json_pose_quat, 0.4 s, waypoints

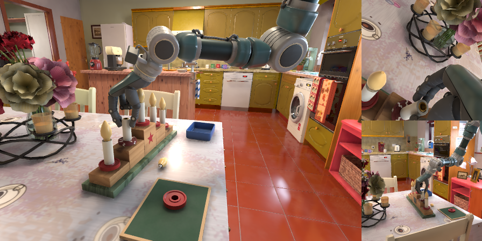R 521 -184 137, 0 1 -100, 98 -20 0, 18, tips 15 27 124, 24 60 125, 7 61 125, -10 40 66, -21 39 60. Base. Camera 314 284 297, 12 -95 -30, -99 -13 2
{"arm": {"position": [0.521, -0.184, 0.137], "rotation": [0.003, -0.774, -0.633, -0.001], "gripper": 0.018, "thumb": [0.015, 0.027, 0.124], "index": [0.024, 0.060, 0.125], "middle": [0.007, 0.061, 0.125], "ring": [-0.010, 0.040, 0.066], "little": [-0.021, 0.039, 0.060]}, "base": [0.000, 0.000, 0.000]}

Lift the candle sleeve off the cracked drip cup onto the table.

{"arm": {"position": [0.522, -0.184, 0.155], "gripper": 0.001, "thumb": [0.016, 0.038, 0.122], "index": [0.023, 0.054, 0.124], "middle": [0.006, 0.058, 0.124], "ring": [-0.010, 0.040, 0.061], "little": [-0.020, 0.039, 0.055]}}
